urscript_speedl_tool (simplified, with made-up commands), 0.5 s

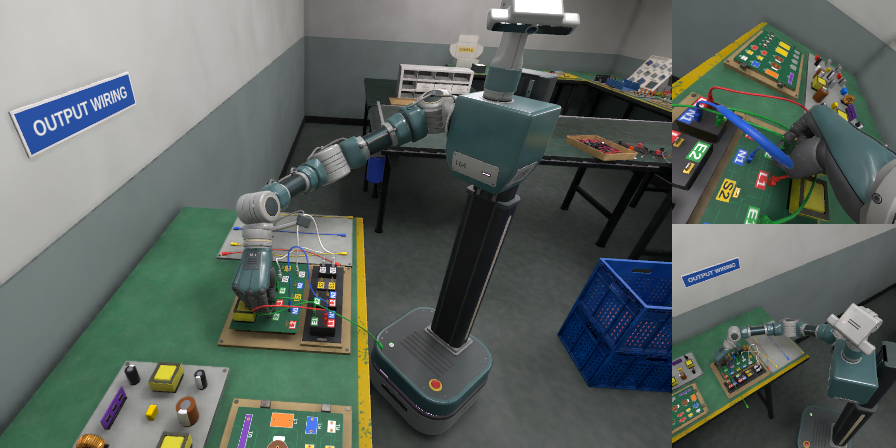R -116 578 545, 17 98 -9, -15 -7 -99, 0, tips 17 36 124, 17 54 125, 6 45 63, -10 43 56, -22 42 51. Base. Camera 1425, 3 54 84, 100 -5 0

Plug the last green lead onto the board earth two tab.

speedl(in_tool([-0.001, 0.000, 0.004, 0.00, 0.00, 0.00]), a=5)
rq_move(255)
set_thumb([0.001, 0.002, -0.002])
set_index([0.002, -0.003, -0.002])
set_middle([0.000, 0.000, 0.000])
set_ring([0.000, 0.000, 0.000])
set_little([0.000, 0.000, 0.000])
set_base([0.000, 0.000, 0.000])
